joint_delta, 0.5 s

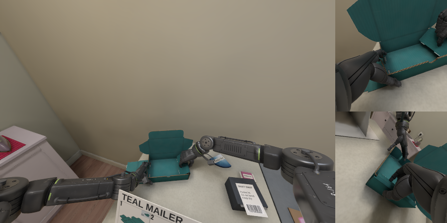R joints 68 49 -95 91 111 -44 -62, 478 -140 851, 0 4 -100, 4 100 4, 18, tips 13 18 104, 13 60 105, 6 37 59, -8 34 53, -17 33 48. L joints 65 44 -107 115 11 -46 121, 445 51 833, -2 -50 -87, -100 -5 6, 81, tips 14 -13 106, 22 -112 88, 2 -116 88, -11 -111 88, -26 -105 70. Torso joints 760. Base. Camera 142 -9 1449, 83 -8 -56, -10 -100 0

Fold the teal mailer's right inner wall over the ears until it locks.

R612413393522294405766499t500500499i500499500m500500500r500500500l500500500 L501499499498504502499500t501500500i498500500m502503502r500500500l500500500 B500500500
